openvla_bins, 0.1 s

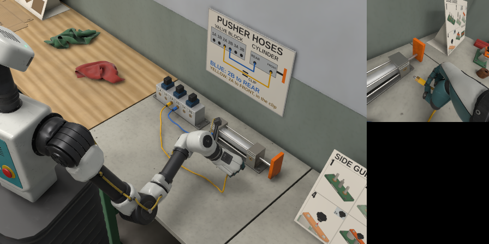R 186 170 1695, 14 42 90, 90 33 -29, 0, tips 17 37 106, 19 52 108, 7 45 63, -11 43 56, -22 42 51. Base. Camera 1361, 0 -73 -68

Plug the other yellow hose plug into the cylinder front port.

132 131 135 124 141 141 0 128 128 128 128 128 128 128 128 128 128 128 128 128 128 128 128 128 128
